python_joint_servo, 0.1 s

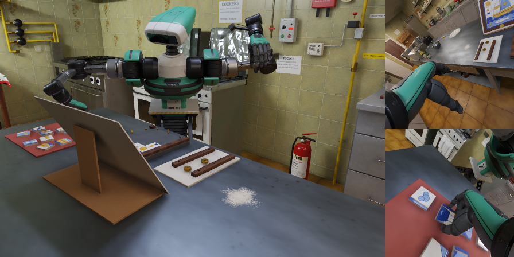R joints 100 100 -97 106 115 -111 -132, 265 -457 23, -2 0 -100, -78 62 1, 34, tips 15 11 125, 15 76 126, 6 44 74, -10 40 66, -21 39 59. L joints 103 99 -46 125 96 -88 29, 378 367 307, 16 0 -99, -99 0 -16, 96, tips 15 12 123, 21 -106 124, 4 -106 125, -13 -107 122, -28 -104 102. Torso joints 217. Base. Camera 1627 68 468, -94 2 -34, 3 100 -1
right.servo_j([1.750, 1.749, -1.692, 1.849, 2.007, -1.946, -2.296])
right.gripper.move(0.034)
right.move_thumb(0.015, 0.011, 0.125)
right.move_index(0.015, 0.076, 0.126)
right.move_middle(0.006, 0.044, 0.074)
right.move_ring(-0.010, 0.040, 0.066)
right.move_little(-0.021, 0.039, 0.059)
left.servo_j([1.790, 1.724, -0.804, 2.189, 1.669, -1.539, 0.507])
left.gripper.move(0.096)
left.move_thumb(0.015, 0.012, 0.123)
left.move_index(0.021, -0.106, 0.124)
left.move_middle(0.004, -0.106, 0.125)
left.move_ring(-0.013, -0.107, 0.122)
left.move_little(-0.028, -0.104, 0.102)
torso.move(0.217)
base.move(0.000, 0.000, 0.000)

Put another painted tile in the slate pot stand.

right.servo_j([1.755, 1.753, -1.676, 1.850, 2.019, -1.967, -2.287])
right.gripper.move(0.017)
right.move_thumb(0.015, 0.016, 0.124)
right.move_index(0.015, 0.070, 0.126)
right.move_ring(-0.010, 0.040, 0.065)
left.servo_j([1.791, 1.722, -0.802, 2.188, 1.669, -1.541, 0.507])
